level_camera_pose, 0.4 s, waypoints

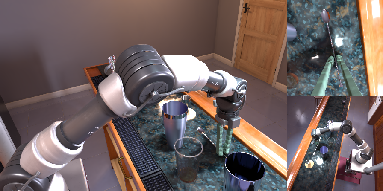R 245 607 583, 1 100 -2, 93 0 36, 8. Camera 627, -4 52 86, 100 7 0
R561652396501600498593500536008

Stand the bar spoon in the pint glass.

R561654396501600498593499536009
